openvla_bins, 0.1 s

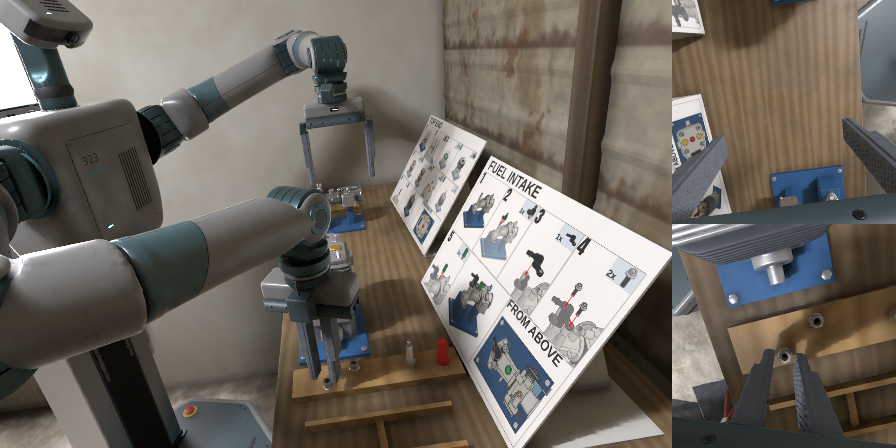R -17 224 626, 13 91 39, 94 2 -34, 22. L 14 -113 949, 13 91 39, -99 14 -1, 126. Base. Camera 493, -13 -91 -39

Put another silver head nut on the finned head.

129 128 129 128 128 128 43 128 128 128 128 128 128 251 128 128 128
